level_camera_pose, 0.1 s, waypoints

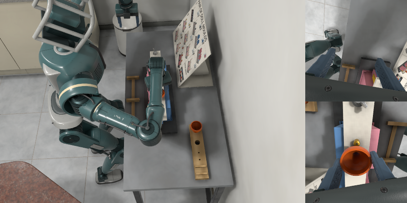R -32 1189 824, 0 100 0, -95 0 -32, 55. L -183 1136 1238, 0 100 0, 100 0 1, 80. Base. Camera 1378, -4 84 55, 100 5 0
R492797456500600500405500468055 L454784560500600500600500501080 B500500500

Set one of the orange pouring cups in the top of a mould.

R492797456500600500405500469067 L454784560500600500600500500080
